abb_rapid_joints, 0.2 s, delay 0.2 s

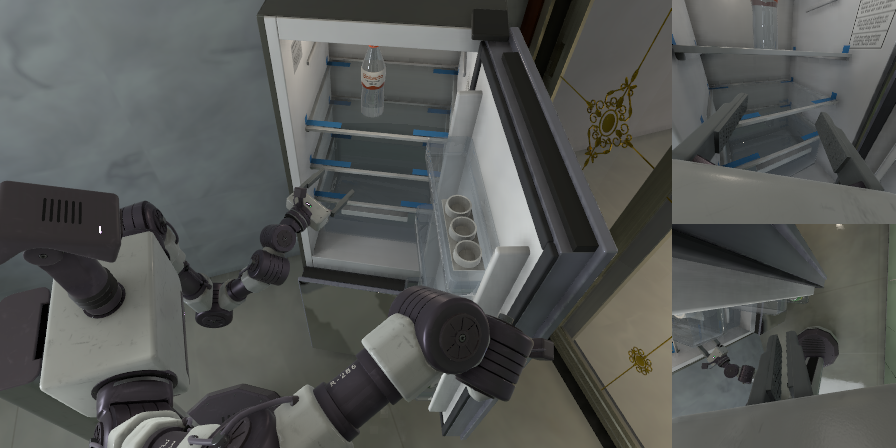R joints 144 28 -134 69 -67 57 135, 592 -238 1372, 22 35 -91, 3 -93 -35, 9. L joints 8 -2 -9 131 55 -32 -51, 541 354 1156, 82 57 2, 56 -80 -22, 92. Torso joints 819. Camera 354 -454 2048, 13 60 -79, 96 -27 -4
T_ROB_R: MoveAbsJ [144.4,28.4,-133.7,68.5,-66.7,56.9,134.7], vmax, fine, tool0;
T_ROB_R: g_MoveTo 8.9;
T_ROB_L: MoveAbsJ [7.6,-2.1,-8.8,131.4,54.5,-31.5,-51.1], vmax, fine, tool0;
T_ROB_L: g_MoveTo 91.7;
Set_torso [818.7];

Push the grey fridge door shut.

T_ROB_R: MoveAbsJ [131.5,36.8,-128.2,54.8,-56.1,54.7,127.1], vmax, fine, tool0;
T_ROB_R: g_MoveTo 0.0;
T_ROB_L: MoveAbsJ [-12.2,6.8,-13.7,135.6,48.9,-31.2,-39.0], vmax, fine, tool0;
